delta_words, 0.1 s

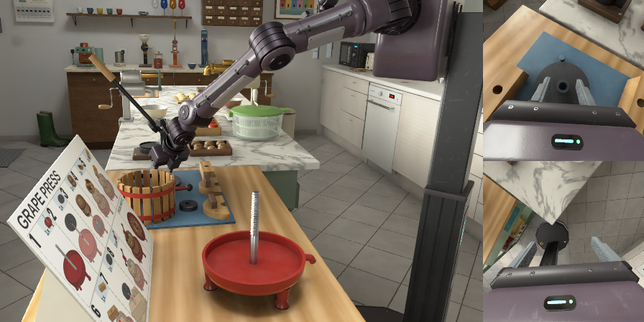R 312 105 1650, 0 100 0, 57 0 82, 110. L -244 451 1266, -39 77 51, 79 0 61, 50. Base. Camera 500, 1 31 95, 100 -3 0

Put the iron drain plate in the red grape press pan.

R right 0 tipaway 0 L down 15 near 1 tipaway 0 B500500500
